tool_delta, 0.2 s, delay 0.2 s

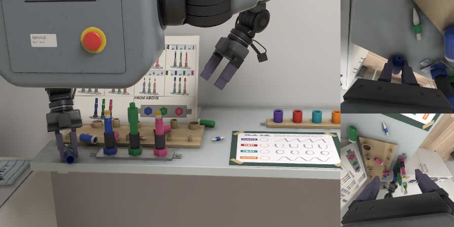R 105 422 1488, -58 79 -19, 32 0 -95, 94. L -309 603 1405, 13 91 -40, 95 -1 30, 27. Base. Camera 621, -1 33 94, 100 4 0

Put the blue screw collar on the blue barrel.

R500500500 L483507464494500513492 B500500500
